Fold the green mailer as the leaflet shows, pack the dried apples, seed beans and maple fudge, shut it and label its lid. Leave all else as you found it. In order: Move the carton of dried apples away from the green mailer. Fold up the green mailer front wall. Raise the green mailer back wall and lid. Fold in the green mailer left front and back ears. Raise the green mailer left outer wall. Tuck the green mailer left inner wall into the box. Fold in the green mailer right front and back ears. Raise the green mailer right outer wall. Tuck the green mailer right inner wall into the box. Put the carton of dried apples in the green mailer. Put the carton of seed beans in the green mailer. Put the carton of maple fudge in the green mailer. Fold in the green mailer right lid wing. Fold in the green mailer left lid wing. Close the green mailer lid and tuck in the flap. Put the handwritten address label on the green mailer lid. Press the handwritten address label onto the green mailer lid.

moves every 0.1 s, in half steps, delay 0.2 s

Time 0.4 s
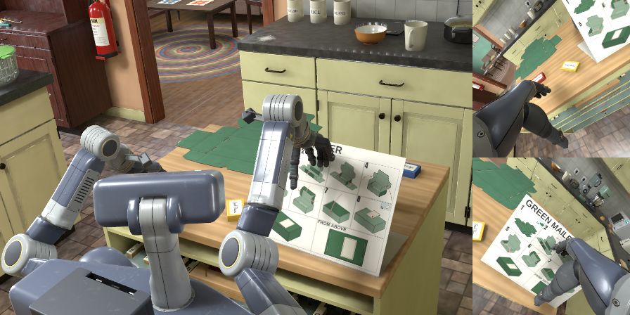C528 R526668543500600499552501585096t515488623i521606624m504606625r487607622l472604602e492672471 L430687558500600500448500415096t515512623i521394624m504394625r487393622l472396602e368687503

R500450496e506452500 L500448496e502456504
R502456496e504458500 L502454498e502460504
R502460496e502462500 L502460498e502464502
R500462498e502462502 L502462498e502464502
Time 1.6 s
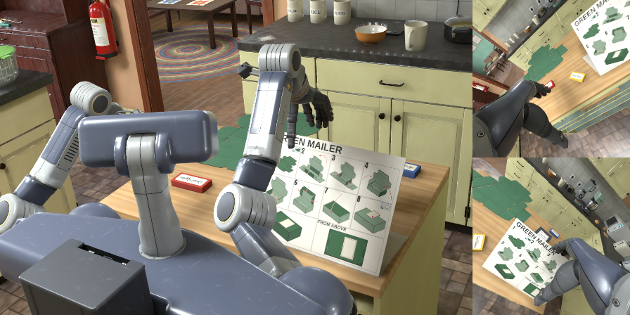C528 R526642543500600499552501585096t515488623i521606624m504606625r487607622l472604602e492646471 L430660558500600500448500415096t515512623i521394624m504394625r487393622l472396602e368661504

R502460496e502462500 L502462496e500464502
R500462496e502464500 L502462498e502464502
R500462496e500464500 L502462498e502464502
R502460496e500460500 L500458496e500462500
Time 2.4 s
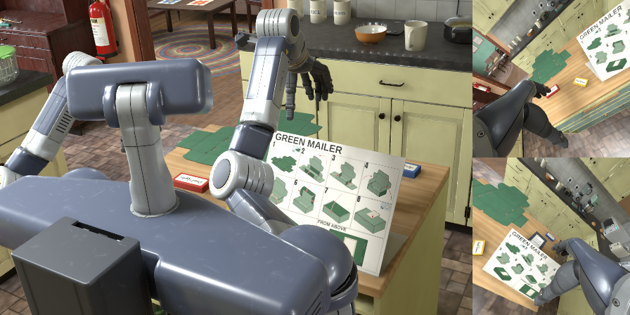C528 R526624543500600499552501585096t515488623i521606624m504606625r487607622l472604602e492628471 L430643558500600500448500415096t515512623i521394624m504394625r487393622l472396602e368644503

R502482496e498482500 L502482498e500480498
L500492496
hold
hold
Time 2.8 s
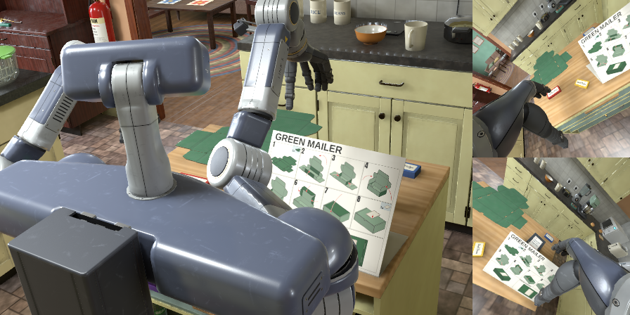C528 R526620542500600499552501585096t515488623i521606624m504606625r487607622l472604602e492625471 L430639558500600500448500415096t515512623i521394624m504394625r487393622l472396602e368639503

hold
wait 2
R504496496502500500500
R508492496504502502500
R514486495506506502500e512504503
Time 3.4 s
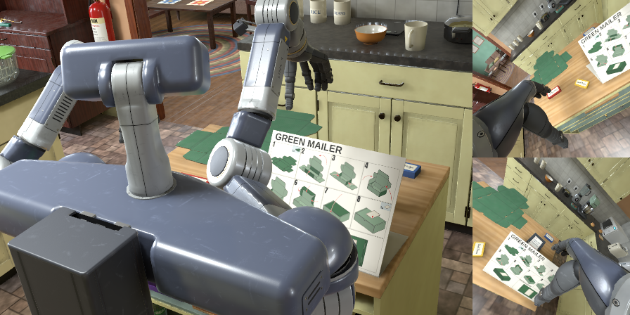C528 R526621542500600499552501585096t515488623i521606624m504606625r487607622l472604602e492624471 L430639558500600500448500415096t515512623i521394624m504394625r487393622l472396602e368639503

R520480493508508502500e516504505
R526476491512508503500e520506507
R528470491514510503500e524506507
R531464488518512503500e528508509
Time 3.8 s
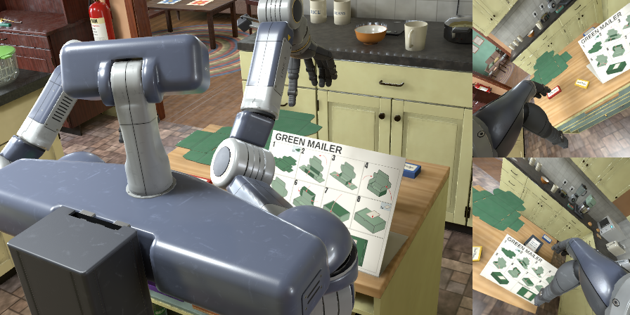C528 R528618542499600503555498583096t515488623i521606624m504606625r487607622l472604602e493625472 L430639558500600500448500415096t515512623i521394624m504394625r487393622l472396602e368639503

R531458486520512503500e532508508
R531452482522510503500e538512508
R531448480526510503500e545510510
R527444479528510501500e546514508
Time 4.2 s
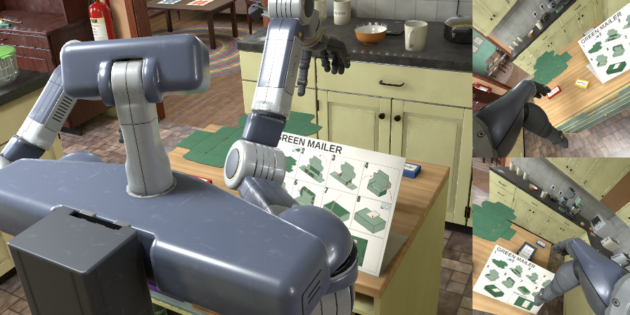C528 R535611541498599517562488578096t515488623i521606624m504606625r487607622l472604602e499627473 L430639558500600500448500415096t515512623i521394624m504394625r487393622l472396602e368639503

R519442475528508499500e552510507
R511442471528504497500e556510505
R503446470528502495500e560512503
R495452470528498491500e564514501
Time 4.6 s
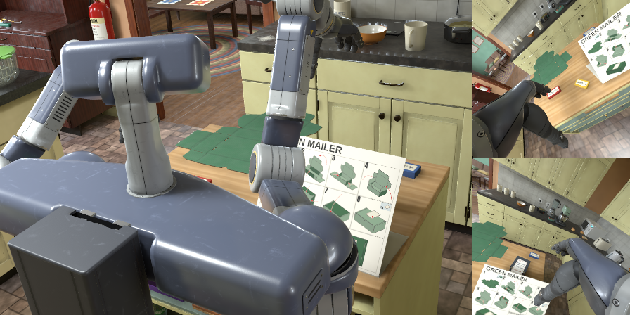C528 R540598538499593536567473569096t515488623i521606624m504606625r487607622l472604602e510629475 L430639558500600500448500415096t515512623i521394624m504394625r487393622l472396602e368639503

R487460471523494487500e570516495
R481476473519490483500e576520492
R485494479513488475500e585520484
R497518484504486468500e603524473
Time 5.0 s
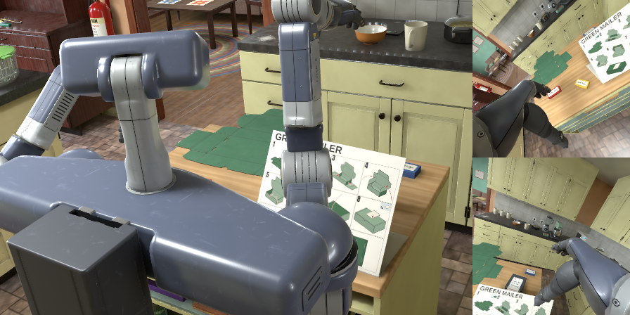C528 R539588533506584554564455563096t515488623i521606624m504606625r487607622l472604602e524633475 L430639558500600500448500415096t515512623i521394624m504394625r487393622l472396602e368639503

R520544491494486464500e608530463
R544558496488486465500e604532453
R564568495482488465500e601536443
R578574492480488465500e599534431
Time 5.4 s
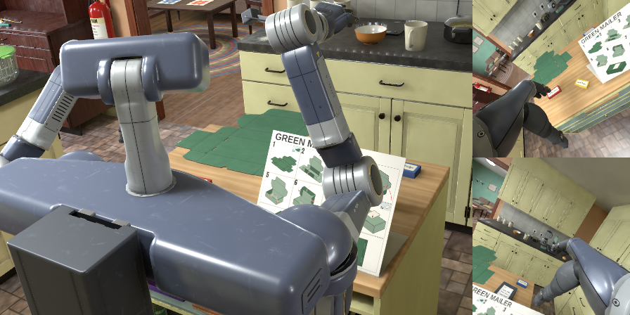C528 R539591530520579558546440566096t515488623i521606624m504606625r487607622l472604602e545638470 L430639558500600500448500415096t515512623i521394624m504394625r487393622l472396602e368639503

R583582486478488469500e592538421
R583586478477488473500e580536416
R581592470475488477500e574534408
R576598462475486481500e565532401
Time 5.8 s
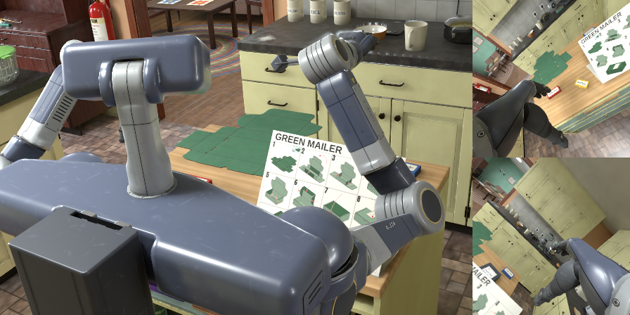C528 R555608529536580549524442578096t515488623i521606624m504606625r487607622l472604602e566646455 L430639558500600500448500415096t515512623i521394624m504394625r487393622l472396602e368639503

R570602453475484485500e555536393
R563602445476484491500e541536394
R555600439476486497500e531534394
R545598436480486501500e521530393
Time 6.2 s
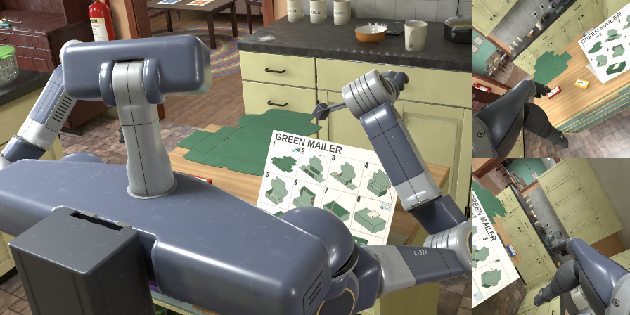C528 R572629521544582538507455589096t515488623i521606624m504606625r487607622l472604602e580653433 L430639558500600500448500415096t515512623i521394624m504394625r487393622l472396602e368639503

R535594432482484505500e513530391
R525590429484484509500e501530396
R515582429489486513500e493526398
R505574432493488514500e485526403
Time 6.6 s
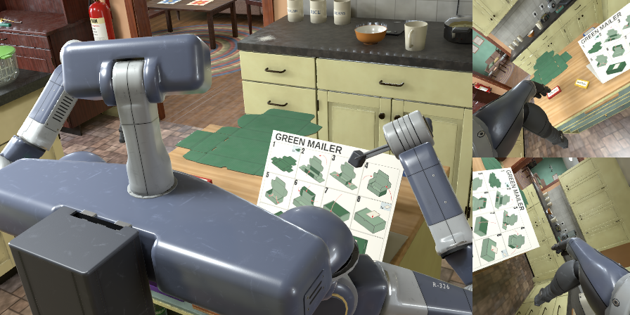C528 R582652507540587529496470595096t515488623i521606624m504606625r487607622l472604602e585661409 L430639558500600500448500415096t515512623i521394624m504394625r487393622l472396602e368639503

R497566434497490516500e478526411
R491556436499490516500e472524415
R487546443503492518500e466522424
R483538449505494518500e463522432
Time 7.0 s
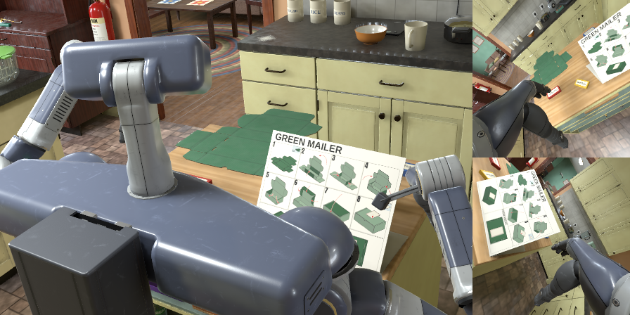C528 R583669493529592528489475596096t515488623i521606624m504606625r487607622l472604602e582667387 L430639558500600500448500415096t515512623i521394624m504394625r487393622l472396602e368639503

R480530453507494518500e463520440
R478522459509496516500e461518446
R478516465509498516500e462516452
R480510469511498515500e462514460
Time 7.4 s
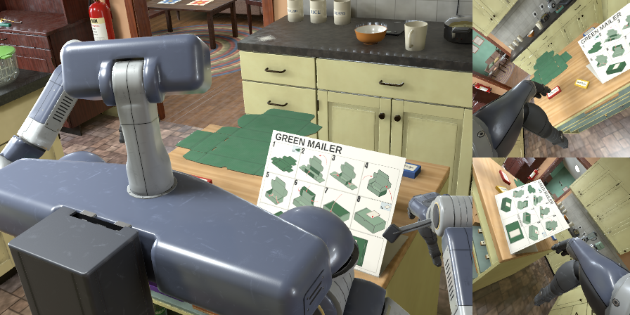C528 R579678481515593532487469594096t515488623i521606624m504606625r487607622l472604602e574672371 L430639558500600500448500415096t515512623i521394624m504394625r487393622l472396602e368639503

R481506473511500513500e464514464
R483502477511500511500e466512470
R485500481510500509500e471512475
R487498485508502510500e475510479
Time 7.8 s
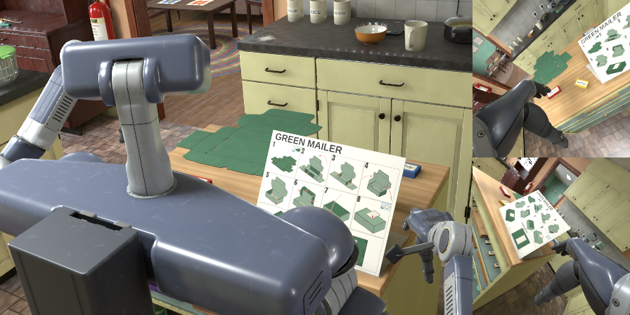C528 R574680475505592540490461591096t515488623i521606624m504606625r487607622l472604602e565676362 L430639558500600500448500415096t515512623i521394624m504394625r487393622l472396602e368639503

R489498487508502508500e477506485
R492498490506500506500e481506487
R494496492506500504500e488504493
R496496494
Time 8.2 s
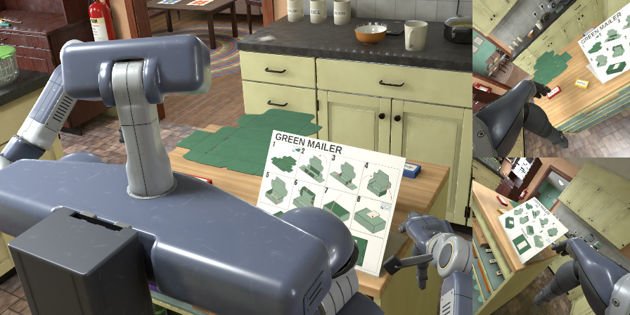C528 R571680472499589547494454588096t515488623i521606624m504606625r487607622l472604602e558678357 L430639558500600500448500415096t515512623i521394624m504394625r487393622l472396602e368639503

R498498496502500502500
hold
hold
hold
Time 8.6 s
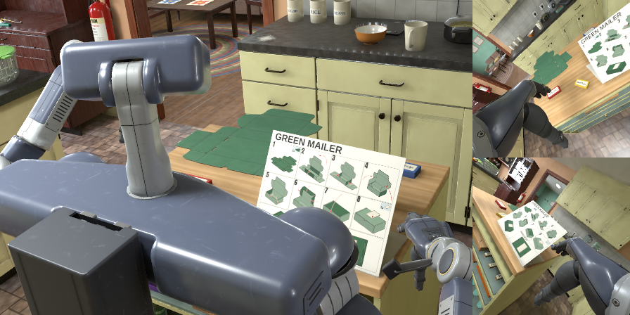C528 R570680471497587549495451587096t515488623i521606624m504606625r487607622l472604602e556679355 L430639558500600500448500415096t515512623i521394624m504394625r487393622l472396602e368639503

hold
R500498496
R500498494
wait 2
L513534485506512494500t500499500i500501500m500502500r500502500l500501501
